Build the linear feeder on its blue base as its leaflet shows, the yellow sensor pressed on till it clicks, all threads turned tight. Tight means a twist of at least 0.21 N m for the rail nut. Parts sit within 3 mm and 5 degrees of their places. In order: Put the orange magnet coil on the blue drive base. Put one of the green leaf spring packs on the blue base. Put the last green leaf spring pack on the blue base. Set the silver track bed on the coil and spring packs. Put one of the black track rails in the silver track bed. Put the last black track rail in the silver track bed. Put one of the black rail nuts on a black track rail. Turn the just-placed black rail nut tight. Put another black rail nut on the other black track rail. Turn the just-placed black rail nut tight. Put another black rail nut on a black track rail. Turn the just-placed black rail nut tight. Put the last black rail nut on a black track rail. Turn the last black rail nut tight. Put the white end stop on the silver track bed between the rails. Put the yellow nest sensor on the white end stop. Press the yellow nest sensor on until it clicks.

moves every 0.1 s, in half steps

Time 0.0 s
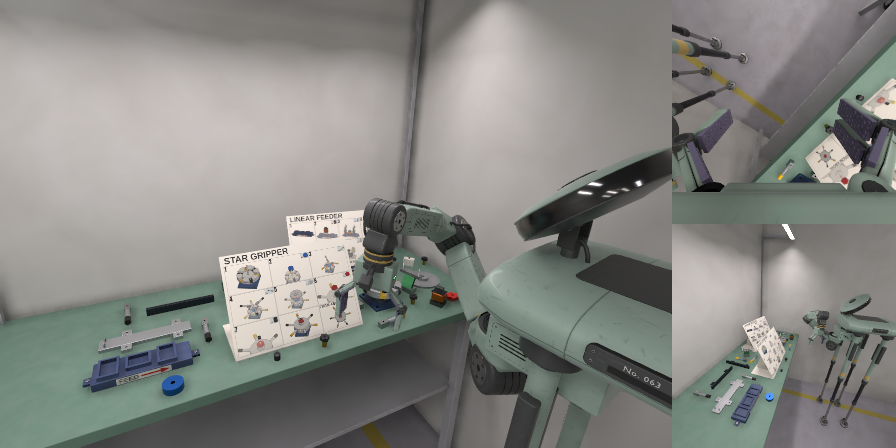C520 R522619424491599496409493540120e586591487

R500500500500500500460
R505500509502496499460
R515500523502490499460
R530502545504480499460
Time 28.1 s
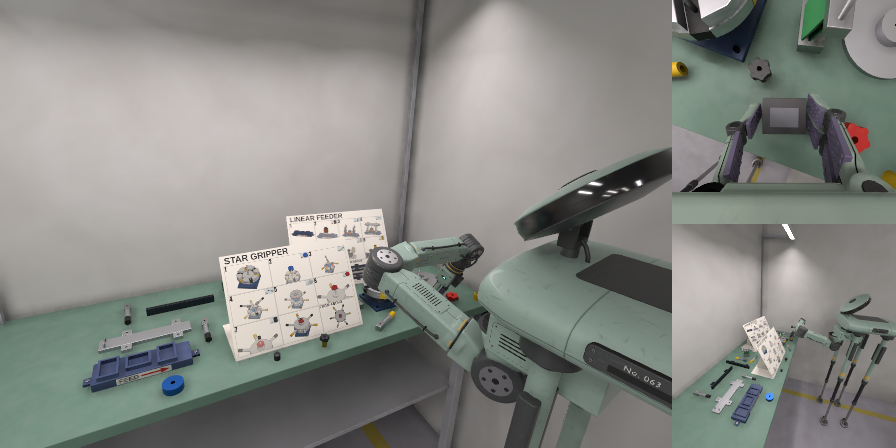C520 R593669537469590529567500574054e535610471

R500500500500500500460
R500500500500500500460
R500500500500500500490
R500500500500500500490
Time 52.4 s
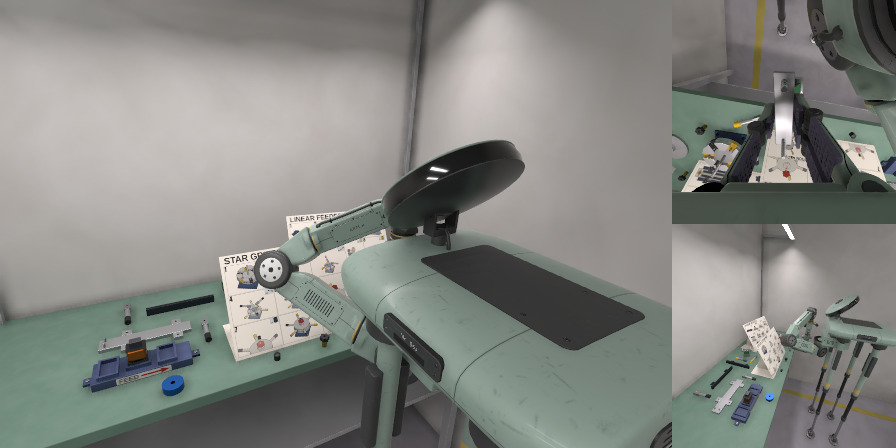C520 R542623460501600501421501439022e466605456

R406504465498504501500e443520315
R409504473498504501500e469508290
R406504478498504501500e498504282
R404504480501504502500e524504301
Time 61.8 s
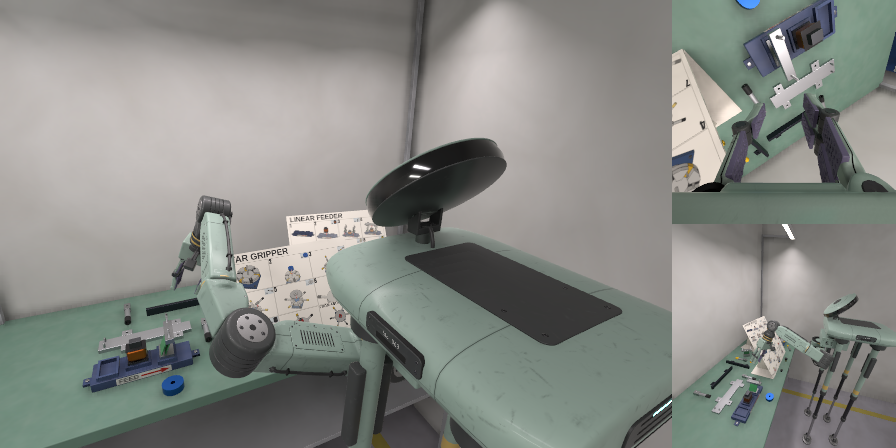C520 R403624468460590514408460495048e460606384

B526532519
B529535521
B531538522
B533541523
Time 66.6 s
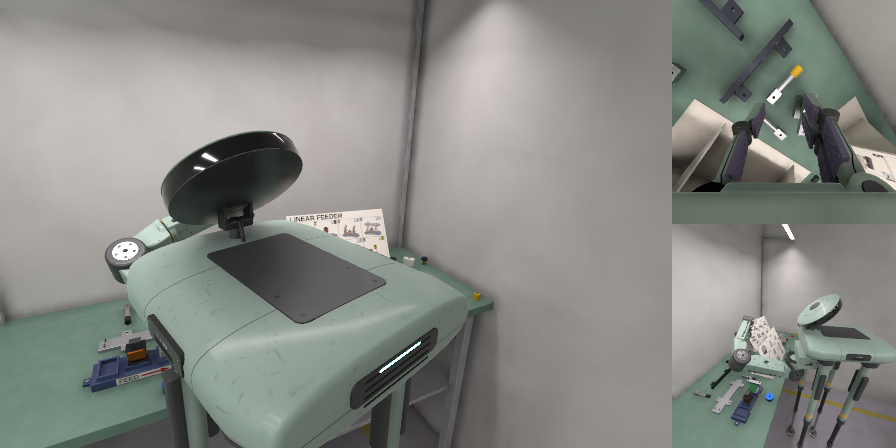C520 R427639543497598519536483592048e372604465

R575522563465526496500e584506615
R556518548476518497500
R534512532487512500500
R515506514
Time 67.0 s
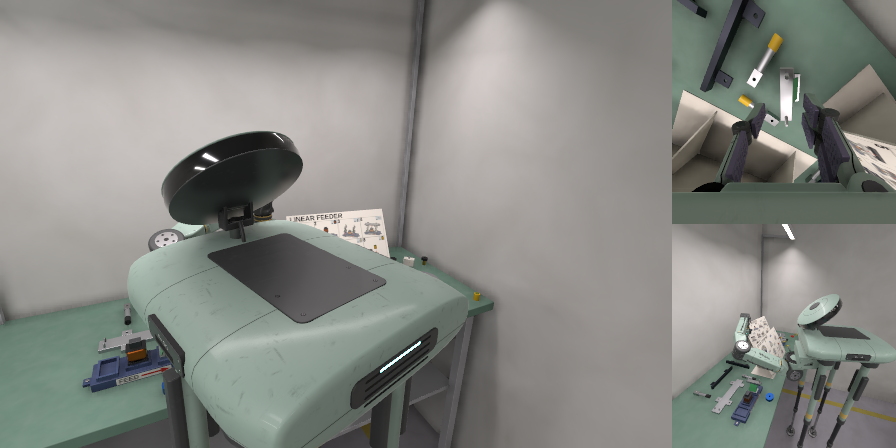C520 R440643553500600500549500587048e387606484

hold
hold
hold
hold
hold
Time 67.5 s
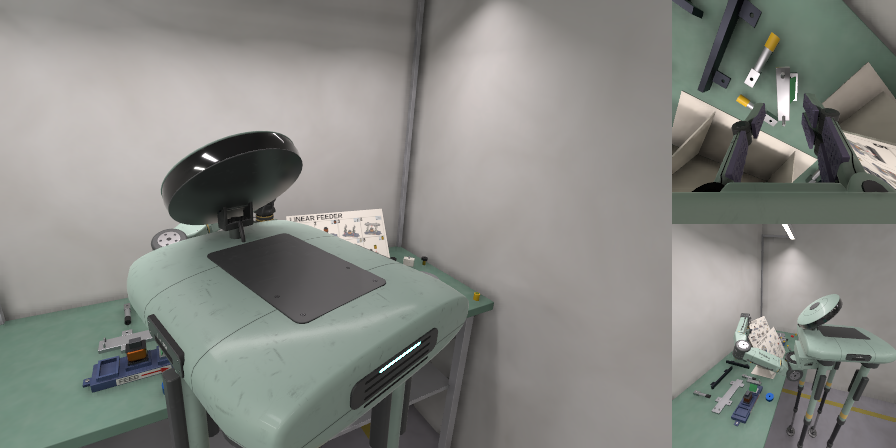C520 R440643554500600500550500587048e387606485

hold
hold
hold
R498500501
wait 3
R500506500499500498496
R500516500
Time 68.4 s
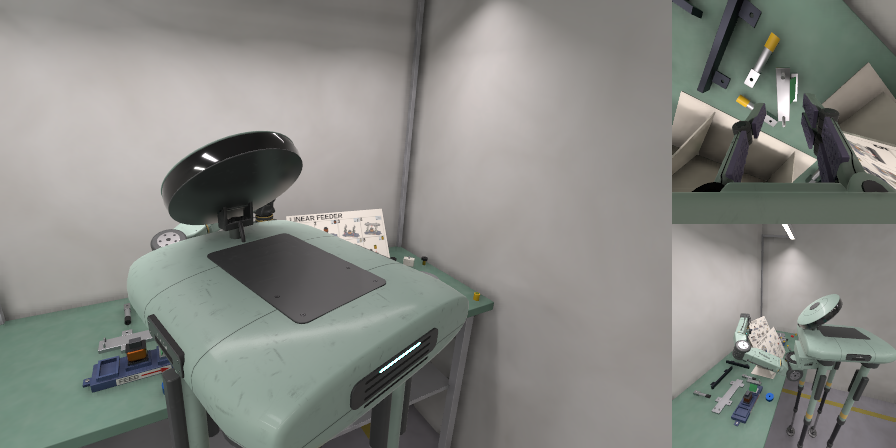C520 R440644554500600500550500587045e387607485

R500532500500498500500
R499544498498498501490
R501550498e489518499
R500550500500498500500
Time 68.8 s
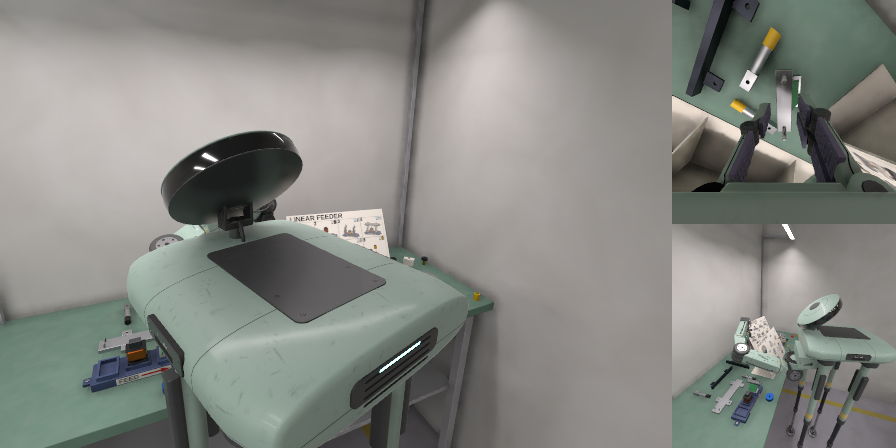C520 R440654554500600499549501587034e385611485

R500542500
R500532500
R502520499
R500510500
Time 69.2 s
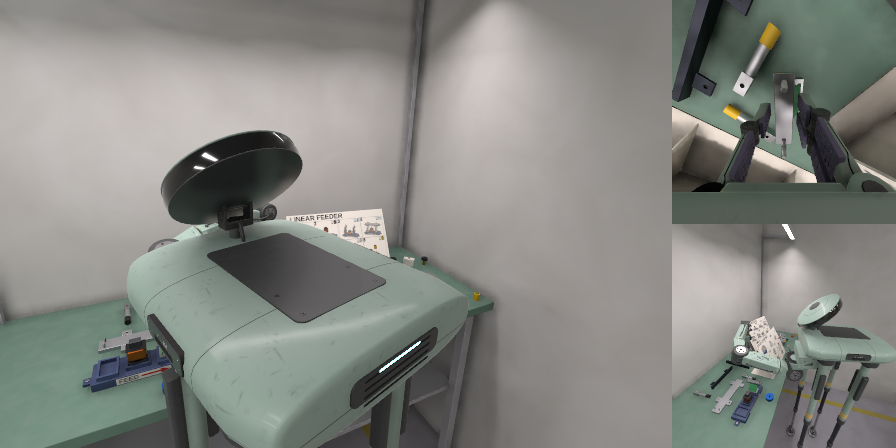C520 R440660554500600500548500588034e383614485

R500502500
hold
hold
R500500500500500500466
hold
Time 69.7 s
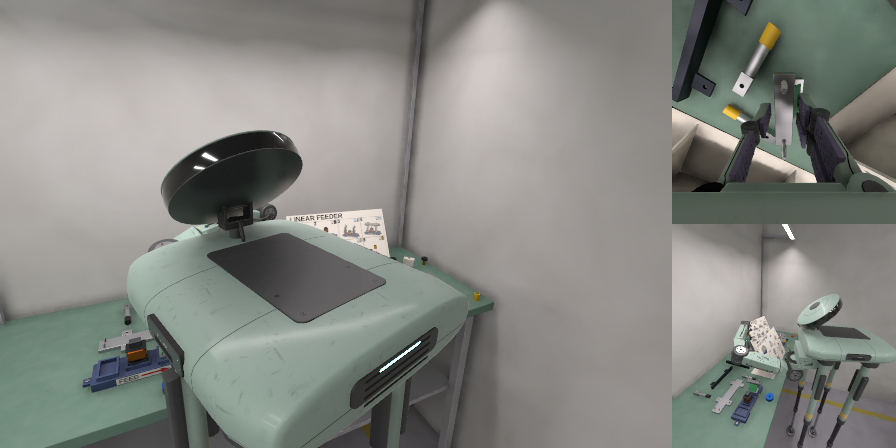C520 R440660554500600500548500588031e383614485

hold
hold
hold
hold
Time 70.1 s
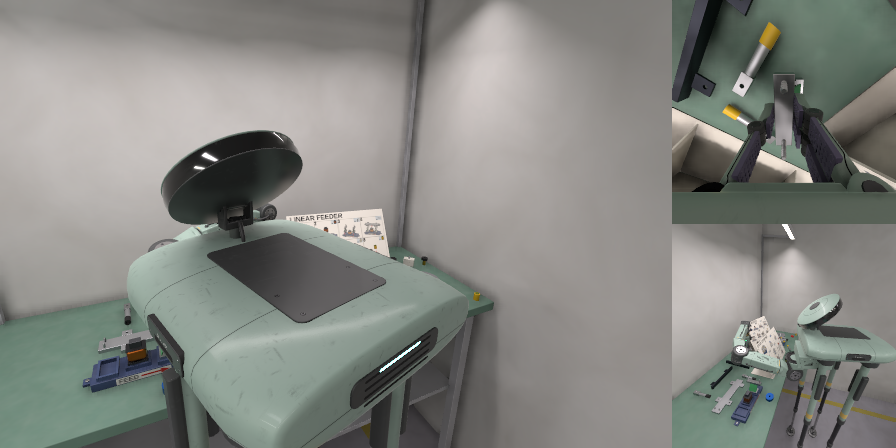C520 R440660554500600500548500588022e383614485

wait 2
R499492498
R497482497
R489460493508494500500
R477438486516488499500e478464461
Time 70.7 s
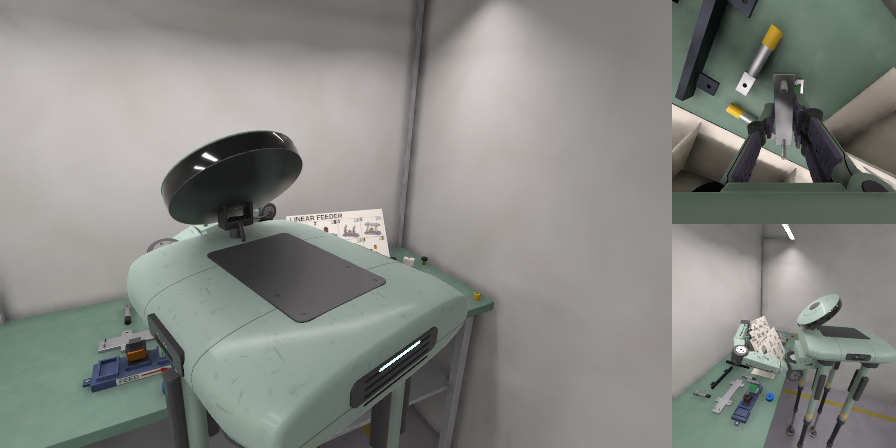C520 R439657553500600501547499588022e382613484

R458422471529478500500e453458424
R442418459540468501500e438458395
R430426448544458500500e435466378
R424436439537452497500e440496389
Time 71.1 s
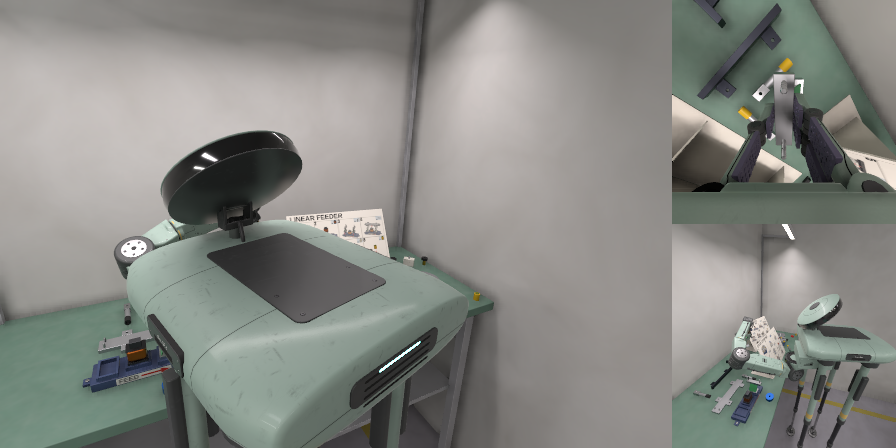C520 R428641545497596528526474593022e371605463

R417448431525444493500e448518403
R418462426513440488500e461514411
R415474423504436486500e470502405
R416482421500436485500e481494408
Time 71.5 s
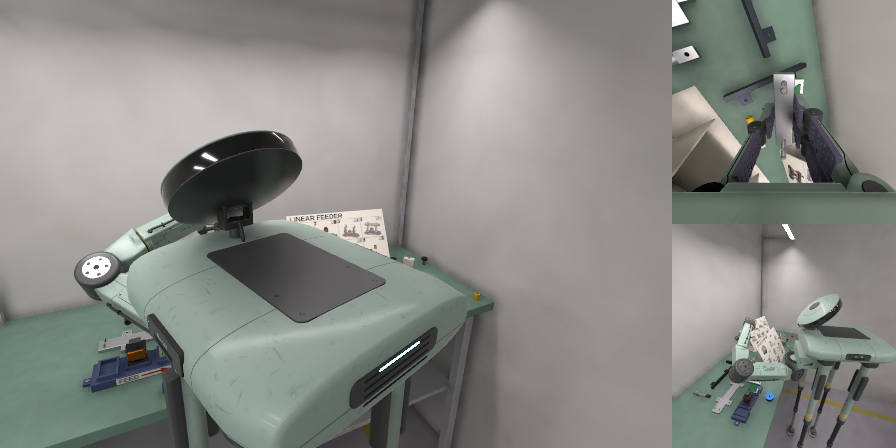C520 R410633530489592537484462591022e361607443

R413490417499434484500e488490395
R417496416500436485500e493488393
R416498414499438488500e499494398
R416500414499440490500e503502403
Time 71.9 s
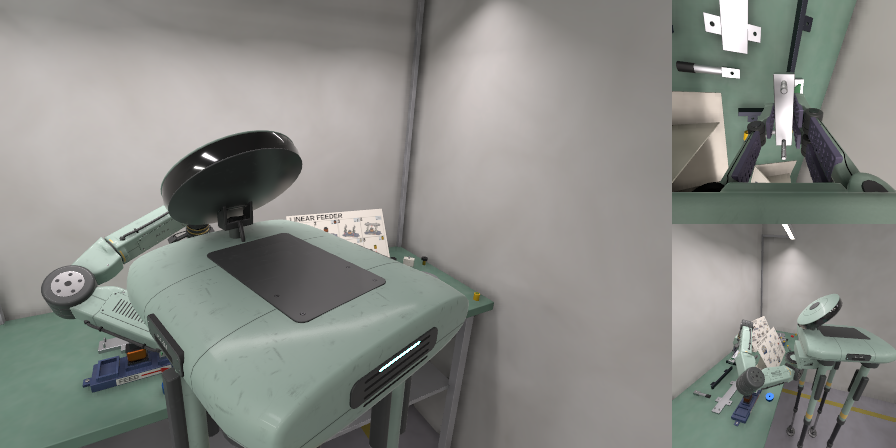C520 R392632512483594530440466572022e359605420

R418502420500448494500e505508411
R427500430501460498500e506512421
R444498446501472498500e507512439
R465498467501484498500e506510463
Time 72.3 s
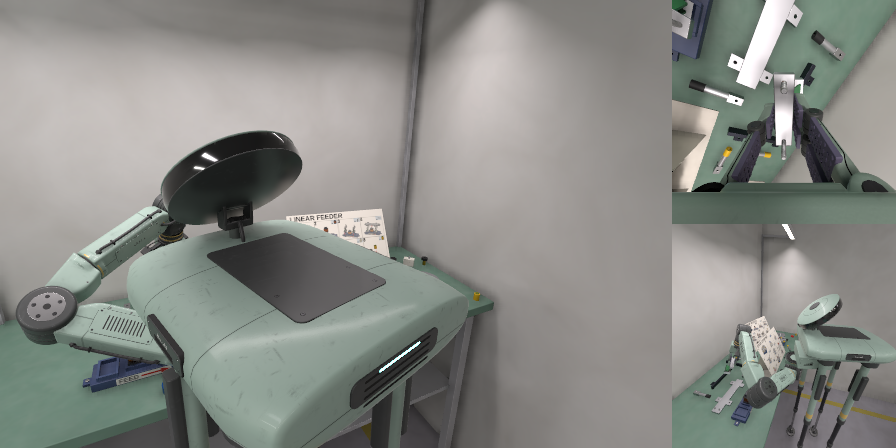C520 R376633497478594525419468550022e360608403

R483496484500494500500
hold
R500496500
hold
B499500500
